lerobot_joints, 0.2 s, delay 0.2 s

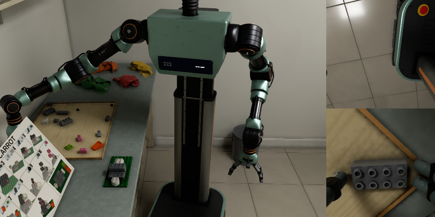R joints 16 53 48 52 -79 -6, 398 -685 831, 1 -1 -100, 89 -46 1, 78, tips 0 -48 146, 12 47 146, -12 47 146. L joints -52 13 102 10 -50 93, 66 299 639, 0 0 -100, 0 -100 0, 126, tips 0 75 145, 12 -74 147, -12 -74 147. Torso joints 767. Base. Camera 1314 280 1681, -83 -27 -49, -29 96 -2
{"right_j1.pos": 16.0, "right_j2.pos": 53.4, "right_j3.pos": 47.9, "right_j4.pos": 51.6, "right_j5.pos": -79.1, "right_j6.pos": -5.6, "right_grip.pos": 62, "right_thumb_x.pos": 0.0, "right_thumb_y.pos": -48.5, "right_thumb_z.pos": 145.7, "right_index_x.pos": 11.5, "right_index_y.pos": 46.8, "right_index_z.pos": 146.2, "right_middle_x.pos": -11.5, "right_middle_y.pos": 46.9, "right_middle_z.pos": 146.3, "left_j1.pos": -51.6, "left_j2.pos": 12.7, "left_j3.pos": 101.9, "left_j4.pos": 10.4, "left_j5.pos": -50.2, "left_j6.pos": 93.1, "left_grip.pos": 100, "left_thumb_x.pos": 0.0, "left_thumb_y.pos": 75.1, "left_thumb_z.pos": 145.4, "left_index_x.pos": 11.5, "left_index_y.pos": -74.1, "left_index_z.pos": 146.5, "left_middle_x.pos": -11.5, "left_middle_y.pos": -74.1, "left_middle_z.pos": 146.5, "t1.pos": 766.5, "forward.pos": 0.0, "left.pos": 0.0, "turn_left.pos": 0.0}

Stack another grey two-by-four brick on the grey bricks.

{"right_j1.pos": 16.5, "right_j2.pos": 53.3, "right_j3.pos": 47.3, "right_j4.pos": 51.4, "right_j5.pos": -79.0, "right_j6.pos": -6.0, "right_grip.pos": 56, "right_thumb_x.pos": 0.0, "right_thumb_y.pos": -44.5, "right_thumb_z.pos": 144.7, "right_index_x.pos": 11.5, "right_index_y.pos": 41.8, "right_index_z.pos": 146.2, "right_middle_x.pos": -11.5, "right_middle_y.pos": 41.9, "right_middle_z.pos": 146.3, "left_j1.pos": -51.6, "left_j2.pos": 12.7, "left_j3.pos": 101.8, "left_j4.pos": 10.4, "left_j5.pos": -50.2, "left_j6.pos": 93.1, "left_grip.pos": 100, "left_thumb_x.pos": 0.0, "left_thumb_y.pos": 75.2, "left_thumb_z.pos": 145.4, "left_index_x.pos": 11.5, "left_index_y.pos": -74.1, "left_index_z.pos": 146.5, "left_middle_x.pos": -11.5, "left_middle_y.pos": -74.1, "left_middle_z.pos": 146.5, "t1.pos": 766.5, "forward.pos": 0.0, "left.pos": 0.0, "turn_left.pos": 0.0}
